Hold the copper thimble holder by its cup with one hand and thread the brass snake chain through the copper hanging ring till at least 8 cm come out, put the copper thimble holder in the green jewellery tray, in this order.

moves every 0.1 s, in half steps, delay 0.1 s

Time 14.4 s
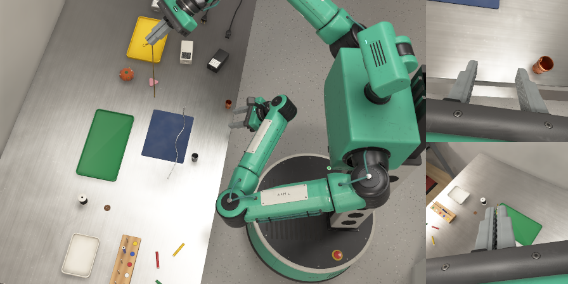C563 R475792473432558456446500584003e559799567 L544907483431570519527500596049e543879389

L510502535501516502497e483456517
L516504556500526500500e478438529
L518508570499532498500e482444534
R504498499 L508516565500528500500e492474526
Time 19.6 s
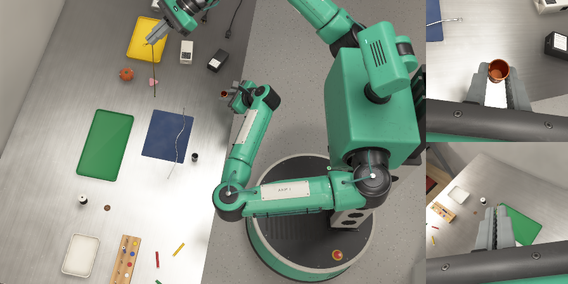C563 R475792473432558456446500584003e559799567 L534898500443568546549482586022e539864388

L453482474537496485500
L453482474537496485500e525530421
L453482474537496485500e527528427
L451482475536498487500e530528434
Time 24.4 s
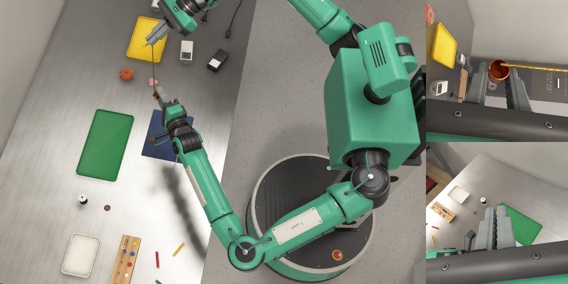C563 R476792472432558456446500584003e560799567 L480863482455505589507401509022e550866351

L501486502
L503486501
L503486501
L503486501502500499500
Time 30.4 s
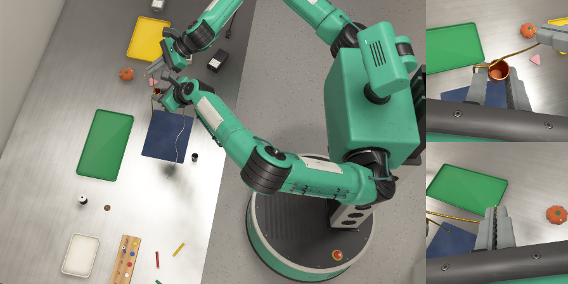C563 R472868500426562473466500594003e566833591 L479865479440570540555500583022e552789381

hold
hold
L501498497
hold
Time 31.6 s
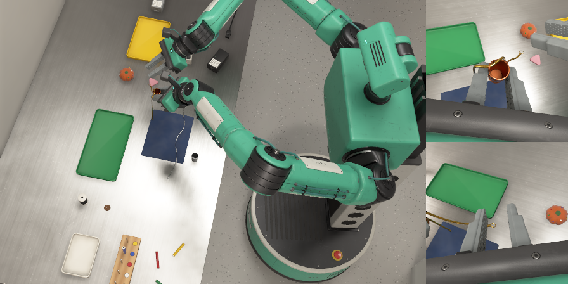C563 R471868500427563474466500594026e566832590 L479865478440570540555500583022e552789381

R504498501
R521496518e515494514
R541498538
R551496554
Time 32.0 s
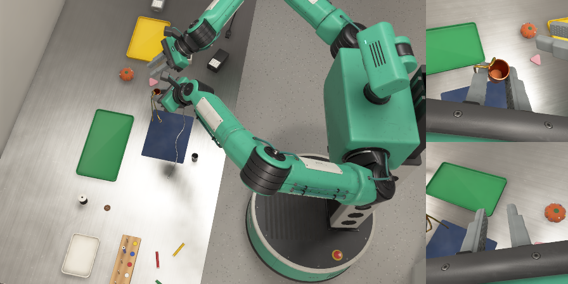C563 R475868504426562474466500594026e570832594 L478865478440570540555500583022e552789381

R550500552
R532500531
R514500510
hold
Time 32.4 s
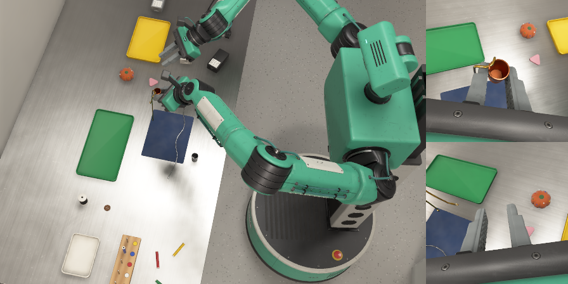C563 R482868512426562473466500594026e578833601 L479865479440570540555500583022e552789381

hold
hold
hold
hold
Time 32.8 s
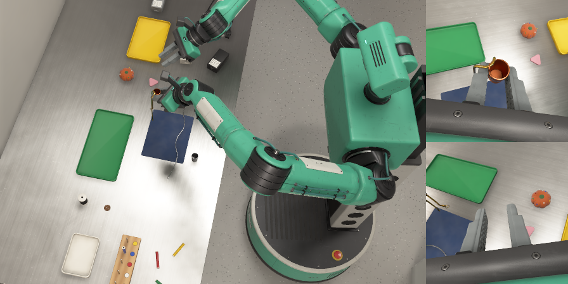C563 R482868512427562473466500594026e578833601 L479865478440570540555500583022e552789381

hold
hold
hold
hold
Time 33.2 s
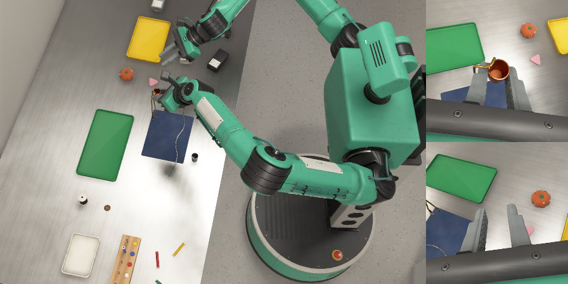C563 R482868512427562473466500594026e578833601 L479865478440570540555500583022e552789381

R507494502500500500504 L485502493
R513492508500500500510 L466508487
R522488515 L440514481
R526486520500500500507 L426518475e474546505
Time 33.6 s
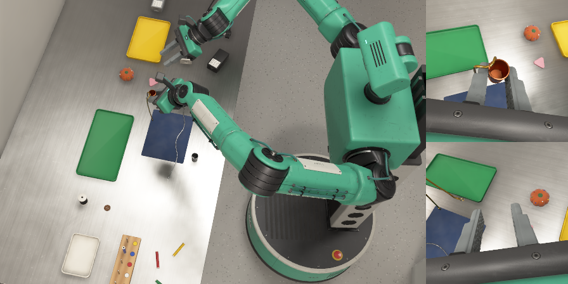C563 R484867514427563473466500594036e580833603 L471867477440570540555500583022e550793381

R529484522 L416520472e472554504
R531482523500500500506 L416520472e470562504
R529482522 L416520472e468568507
R529484522500500500507 L416520472
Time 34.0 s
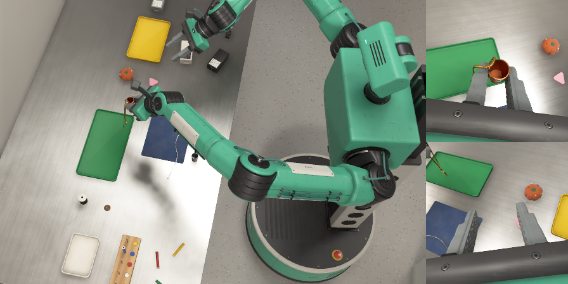C563 R489864518427562473466500594049e586833606 L455871472441570540555499583022e546802381

R529486522 L417520474501502502500
R531486521500500500504 L419522474
R526486519 L432524475
R520488514 L448532480
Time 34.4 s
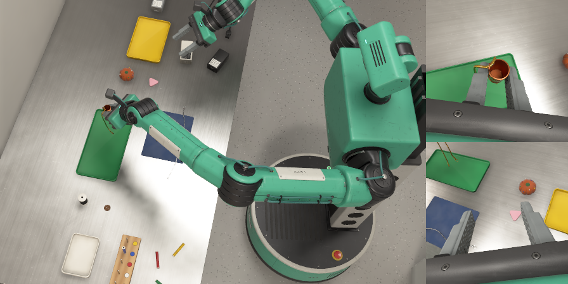C563 R495862523426562473466500594060e593833610 L437876467441570541556499583022e540817383

R513492506 L471540489
R507494502 L487546494
L499550492
L509552488
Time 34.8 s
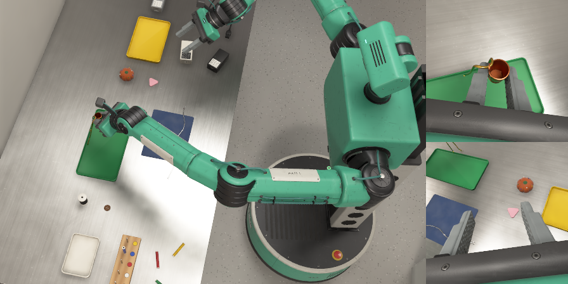C563 R497861525427562473466501594060e596833611 L431885466441569541556500583022e537828387

L516552479
L520554474
L523554469
L527556467
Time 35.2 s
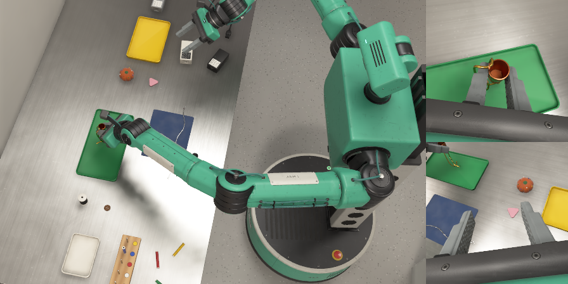C563 R497861525427562473466501594060e596833611 L434897462440569541556500583022e537832383

L526554465
L527554467e502510482
L522548471
L516540479
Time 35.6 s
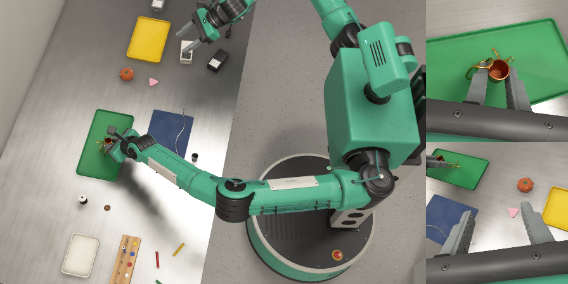C563 R497861525427562473466501594060e596833611 L439909455440569541556500583022e538833378

R502498499 L511532488
L506524494
L505518496
L504512499
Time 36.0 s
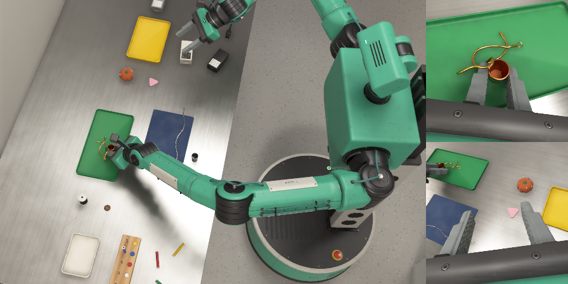C563 R497861525427562473466501594060e596833611 L440916453441569541556499583022e538835377

hold
hold
hold
hold
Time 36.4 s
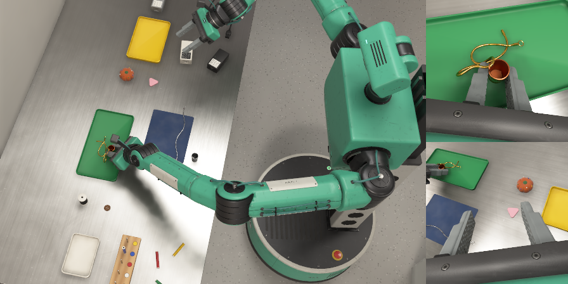C563 R497861525427562473466501594060e596833611 L440916453440569541556500583022e538836377

hold
hold
hold
hold
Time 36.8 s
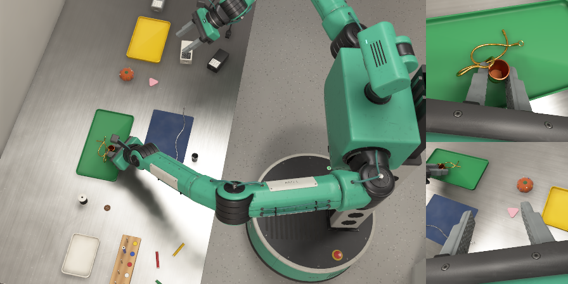C563 R497861525427562473466501594060e596833611 L440916453440569541556500583022e538836377

hold
hold
hold
hold
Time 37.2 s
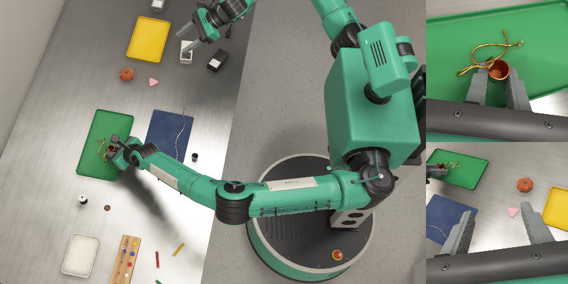C563 R497861525427562473466501594060e596833611 L440916453440569541556500583022e538836377

hold
hold
hold
hold
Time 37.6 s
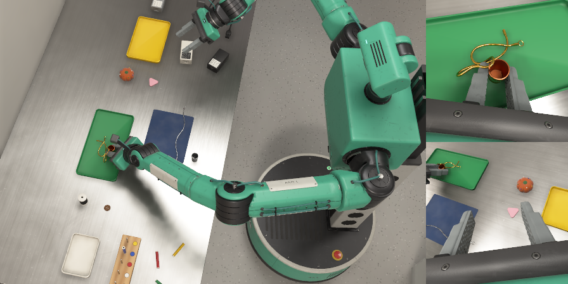C563 R497861525427562473466501594060e596833611 L440916453440569541556500583022e538836377

hold
hold
hold
hold
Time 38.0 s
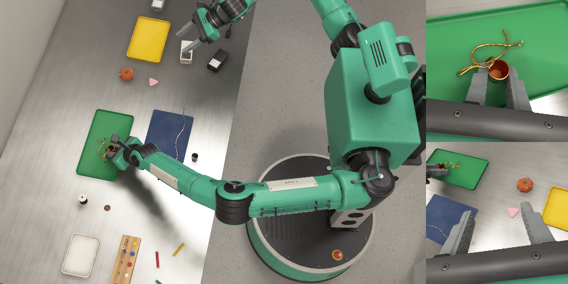C563 R497861525427562473466501594060e596833611 L440916453440569541556500583022e538836377

hold
hold
hold
hold
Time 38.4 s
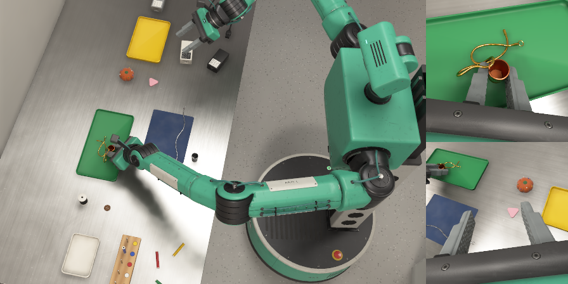C563 R497861525427562473466501594060e596833611 L440916453440569541556500583022e538836377

hold
hold
hold
L504502499
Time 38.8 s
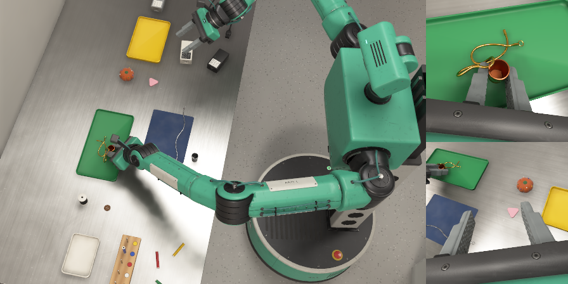C563 R497861525427562473466501594060e596833611 L440916453440569541556500583022e538836377

L504498499498500501510
hold
hold
hold
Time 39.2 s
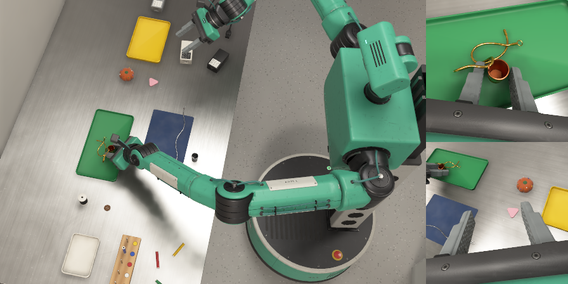C563 R497861525427562473466501594060e596833611 L440916453440569540556500583032e538836377

L506498498
L509496495
L516492490e504504482
L524488485e506506468
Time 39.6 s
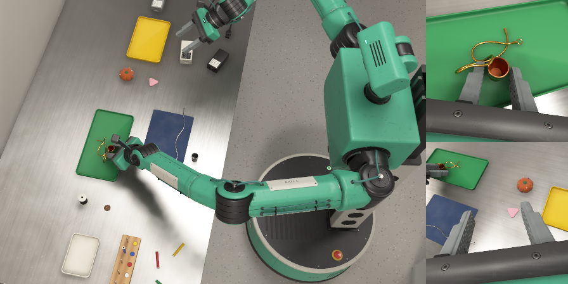C563 R497861525427562473466501594060e596833611 L441916452440569540556500583032e538835377

L531482480502500499507e509502459
L536468477e512486456
L541452473500500500515
L550430467
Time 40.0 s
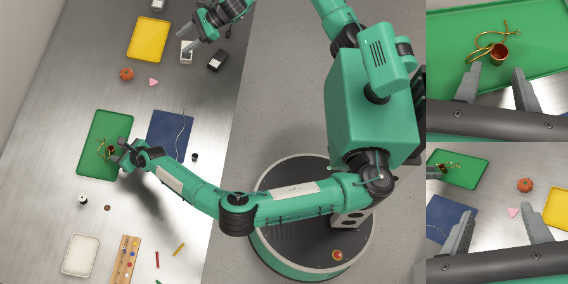C563 R497861525427562473466501594060e596833611 L447911448440569541556500583049e540833368

L554416466500500500507
L547424471e528446454
L537444478
L519472489
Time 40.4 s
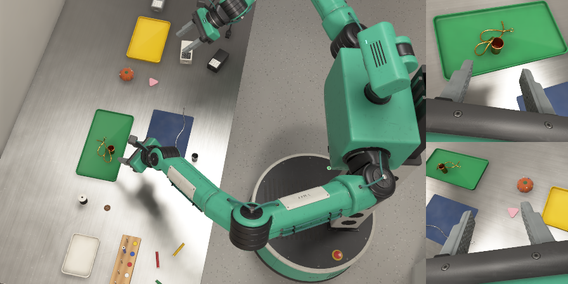C563 R497860525427562473466500594060e596833612 L456896442440569540556500583060e546822356

L507490495
hold
hold
hold
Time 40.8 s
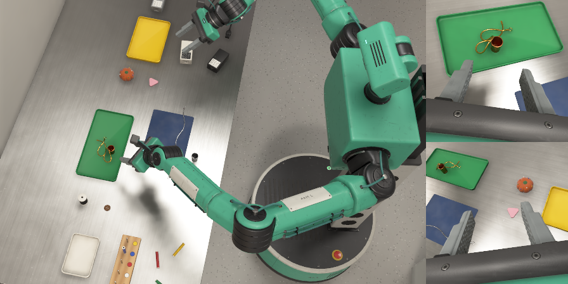C563 R497861525427562473466501594060e596833611 L458894441440569540556500583060e548819354

hold
hold
hold
hold
